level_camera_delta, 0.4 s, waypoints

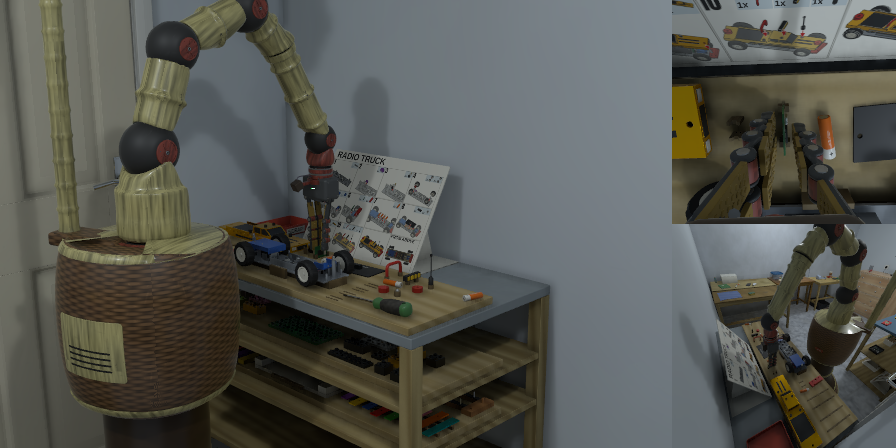R -49 638 2328, -1 100 0, 69 1 -72, 16. Camera 697, 0 25 97, 100 1 0

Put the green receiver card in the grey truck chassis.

R500501500500500500484
